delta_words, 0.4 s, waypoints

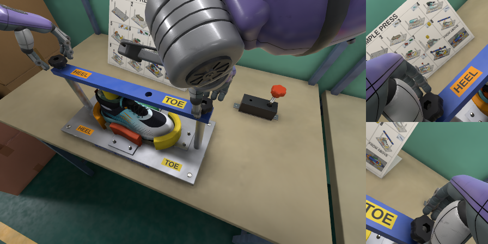R 45 271 245, 1 100 0, 46 0 89, 49, tips 15 15 124, 21 79 126, 4 79 126, -13 79 122. L -342 271 401, -1 100 -1, -60 -1 -80, 49, tips 15 -15 124, 21 -79 125, 3 -79 125, -12 -79 122. Base. Head 0 54. Camera 492, 0 81 58, 100 0 0

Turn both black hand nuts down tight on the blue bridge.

R right 1 away 1 ccw 50 open 1t500500500i500500500r500500500 L right 1 up 1 ccw 37 open 1t500500500i501498500r500500500 B500500500
